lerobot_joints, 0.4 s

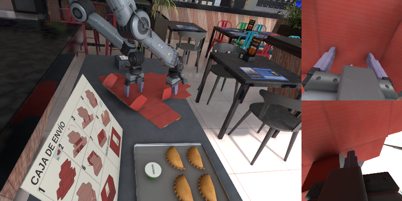R joints 29 0 -19 34 -10 -46 -74, 584 -157 35, 27 5 -96, 95 16 27, 0. L joints 20 -5 -53 48 -29 -61 -3, 369 -41 15, 0 0 -100, -99 -16 0, 89. Torso joints 671. Base. Camera -92 -827 566, 51 67 -55, 84 -53 12
{"right_j1.pos": 29.2, "right_j2.pos": -0.1, "right_j3.pos": -18.6, "right_j4.pos": 33.8, "right_j5.pos": -9.8, "right_j6.pos": -45.5, "right_j7.pos": -73.8, "right_grip.pos": 0, "left_j1.pos": 20.5, "left_j2.pos": -4.5, "left_j3.pos": -52.7, "left_j4.pos": 48.5, "left_j5.pos": -29.3, "left_j6.pos": -61.5, "left_j7.pos": -3.2, "left_grip.pos": 94, "t1.pos": 671.1, "forward.pos": 0.0, "left.pos": 0.0, "turn_left.pos": 0.0}

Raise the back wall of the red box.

{"right_j1.pos": 28.2, "right_j2.pos": 0.3, "right_j3.pos": -18.7, "right_j4.pos": 35.4, "right_j5.pos": -9.9, "right_j6.pos": -46.1, "right_j7.pos": -73.5, "right_grip.pos": 0, "left_j1.pos": 20.4, "left_j2.pos": -4.5, "left_j3.pos": -53.8, "left_j4.pos": 46.7, "left_j5.pos": -27.8, "left_j6.pos": -59.9, "left_j7.pos": -3.5, "left_grip.pos": 94, "t1.pos": 670.1, "forward.pos": -0.1, "left.pos": 0.0, "turn_left.pos": 0.0}
